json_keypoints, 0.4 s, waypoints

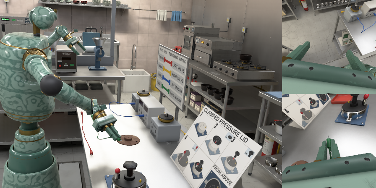R 437 -540 87, 49 -73 -48, -83 -55 -1, 13. L 344 478 319, 69 -26 -68, -46 -88 -14, 110. Base. Camera 171 -1813 708, 27 92 -29, 96 -26 7
{"right": {"points": [377.8, -452.9, 145.2, 450.2, -531.0, 87.5, 423.0, -549.1, 87.1]}, "left": {"points": [261.3, 508.6, 399.9, 313.9, 420.7, 309.8, 374.0, 534.6, 327.6]}, "base": [0.0, 0.0, 0.000]}

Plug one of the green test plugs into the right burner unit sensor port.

{"right": {"points": [417.9, -431.1, 152.8, 513.3, -475.7, 94.5, 503.0, -492.9, 94.2]}, "left": {"points": [261.3, 508.9, 399.8, 314.0, 420.9, 309.7, 374.1, 534.8, 327.5]}, "base": [-0.1, 0.0, 0.000]}
